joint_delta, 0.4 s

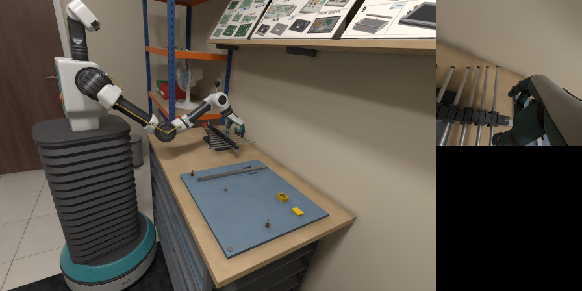R joints 47 18 78 -1 -88 23, 626 -405 126, 1 0 -100, 85 -53 1, 50, tips 15 5 126, 17 90 127, 5 49 101, -10 40 66, -21 39 60. Torso joints 329. Base. Camera -132 -1132 542, 60 68 -42, 77 -63 9

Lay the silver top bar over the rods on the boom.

R500500500500500500546t501483498i506516498m501557525r500500500l500500500 B500500500
